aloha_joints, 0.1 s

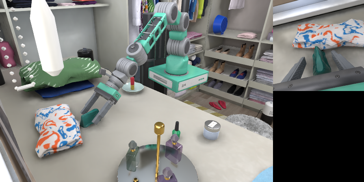R joints 70 15 40 73 9 -1 6, 260 -683 30, 13 -79 -60, -99 -17 0, 79. Torso joints 534. Camera 911 -883 475, -74 49 -45, 56 83 -1
[1.215, 0.269, 0.697, 1.273, 0.149, -0.016, 0.111, 0.72, 0.534]

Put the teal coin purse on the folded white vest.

[1.221, 0.321, 0.688, 1.228, 0.144, -0.015, 0.107, 0.36, 0.534]
